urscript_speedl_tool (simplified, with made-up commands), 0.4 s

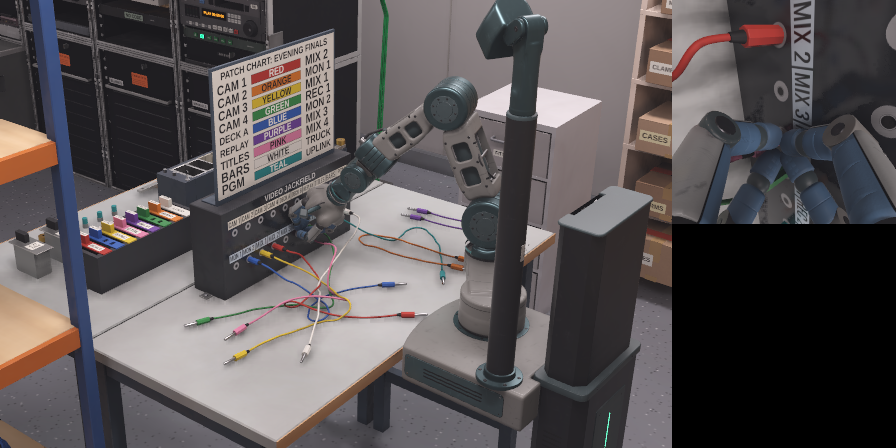R -79 1072 2236, -52 73 44, 7 -48 88, 5, tips 0 -15 156, 9 0 153, 0 9 153, -15 0 156. Base. Camera 2016, 0 43 90, 100 0 0

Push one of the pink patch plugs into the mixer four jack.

speedl(in_tool([-0.011, -0.010, -0.013, 0.03, -0.04, -0.01]), a=5)
rq_move(255)
set_thumb([0.000, 0.000, 0.000])
set_index([0.000, 0.000, 0.000])
set_middle([0.000, 0.000, 0.000])
set_ring([0.000, 0.000, 0.000])
set_base([0.000, 0.000, 0.000])
